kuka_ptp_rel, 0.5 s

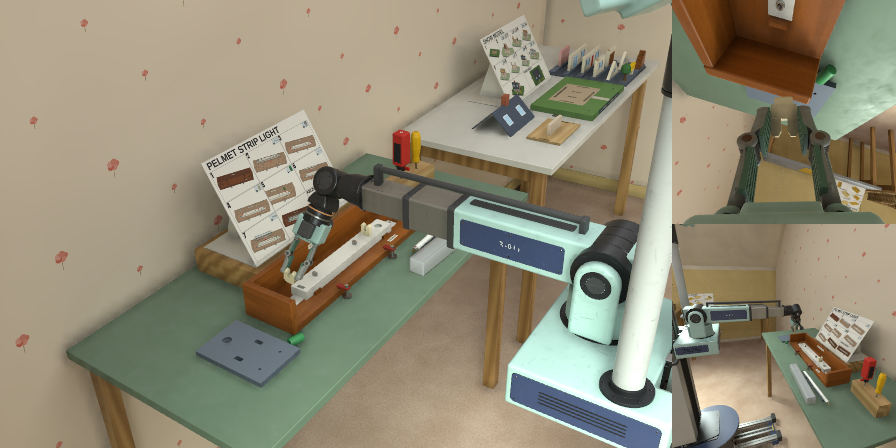R joints 1 89 91 94 33 -80 73, 737 110 155, 18 53 -83, -95 -14 -29, 27. Torso joints 661. Base. Camera -223 1178 1107, 53 -68 -50, -81 -59 -5

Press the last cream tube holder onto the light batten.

PTP_REL {A1 7.56, A2 -5.43, A3 41.4, A4 41.4, A5 8.50, A6 -9.66, A7 3.50}
GRIP(1.0)
